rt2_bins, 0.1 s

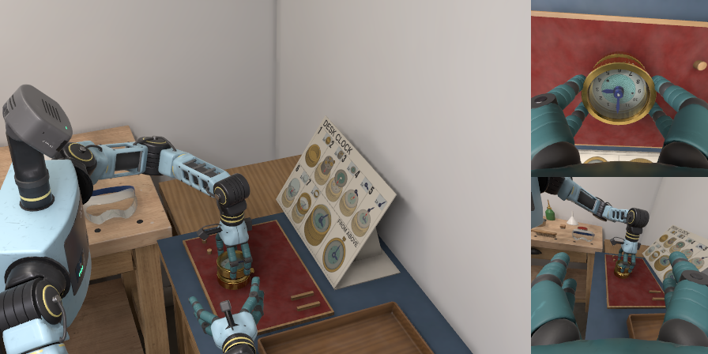R 429 -136 262, -13 99 -7, 97 14 22, 112, tips 19 -66 131, 19 66 131, -19 66 131, -19 -66 131. L 446 206 69, 0 -1 -100, -33 94 0, 72, tips 19 43 131, 19 -45 131, -19 -45 131, -19 43 131. Base. Camera 438 -1214 1277, 5 83 -56, 100 -6 0

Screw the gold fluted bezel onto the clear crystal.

0 128 128 128 128 128 128 0 128 128 128 128 128 128 128 128 128 128 128 128 128 128 128 128 128 128 125 128 128 128 128 128 128 128 128 128 128 128 128 128 128 128
